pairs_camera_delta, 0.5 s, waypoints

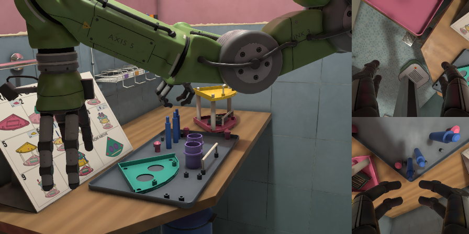R -6 -45 1207, -9 85 51, -90 15 -40, 32, tips 18 -24 130, 18 24 131, -18 24 131, -18 -24 131. L -174 72 556, 4 96 27, -10 -27 96, 126, tips 18 74 147, 18 -74 147, -18 -74 147, -18 74 147. Base. Camera 409, -4 -96 -27

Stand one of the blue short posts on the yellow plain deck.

R: position x=+2 y=+49 z=+13 rotation rx=+0.0 ry=+0.0 rz=+0.2 grip=+1 thumb thumb_x=+0 thumb_y=+0 thumb_z=+1 index index_x=+0 index_y=+0 index_z=+0 middle middle_x=+0 middle_y=+0 middle_z=+0 ring ring_x=+0 ring_y=+0 ring_z=+0 | L: position x=+0 y=+0 z=+0 | base forward=+0 left=+0 turn_left=+0.0
